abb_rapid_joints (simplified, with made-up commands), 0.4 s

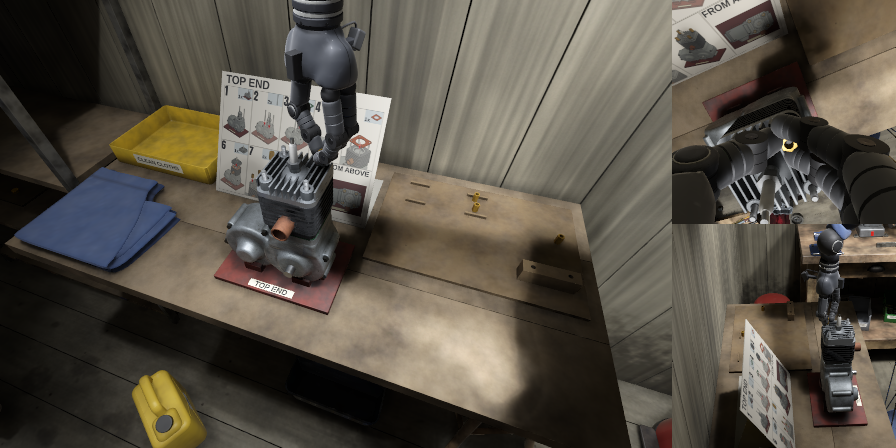R joints 142 7 -116 114 -50 39 -36, 567 135 301, 0 1 -100, -55 -83 -1, 0, tips 0 -12 176, 15 -2 173, -15 12 178. Torso joints 611. Base. Camera 132 17 607, 66 14 -74, 21 -98 0
MoveAbsJ [141.6,6.5,-116.0,114.5,-49.5,38.8,-36.2], v10, fine, tool0;
g_MoveTo 0.0;
Set_thumb [0.0,-11.6,175.7];
Set_index [15.2,-1.7,172.6];
Set_middle [-15.2,11.5,177.6];
Set_torso [611.5];
Set_base [0.0,0.0,0.0];

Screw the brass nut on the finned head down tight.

MoveAbsJ [139.4,7.8,-113.1,114.6,-54.3,38.2,-6.8], v30, fine, tool0;
Set_thumb [0.0,14.3,162.1];
Set_index [15.2,-9.0,168.8];
Set_middle [-15.2,-7.4,168.7];
Set_base [0.0,0.2,0.0];
